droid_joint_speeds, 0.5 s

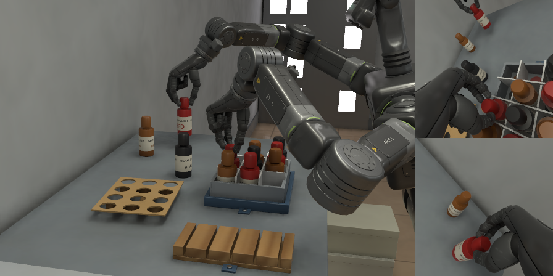R joints 130 30 -100 81 -91 65 -142, 657 -104 941, 0 0 -100, 96 28 0, 20, tips 15 27 124, 24 61 126, 6 62 126, -10 40 59, -21 40 54. L joints 92 67 -47 121 96 -81 8, 463 229 917, 2 -1 -100, -70 71 -2, 24, tips 15 -26 124, 24 -65 125, 6 -65 125, -10 -43 56, -22 -42 51. Torso joints 121. Base. Camera 282 1369 1243, 19 -95 -26, -98 -21 2

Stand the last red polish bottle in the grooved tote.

[0.16, -0.15, 0.12, 0.45, 0.09, 0.04, 0.26, 0.96, 0.002, 0.008, -0.004, 0.000, -0.005, -0.002, -0.001, -0.003, -0.003, 0.000, 0.003, -0.005, -0.002, 0.002, -0.005, 0.26, 0.12, 0.08, -0.17, -0.12, -0.35, 0.40, 0.55, 0.000, 0.015, 0.000, 0.000, -0.021, 0.000, 0.000, -0.021, 0.000, 0.000, 0.003, 0.014, -0.001, 0.004, 0.012, 0.000, 0.000, 0.000, 0.000]
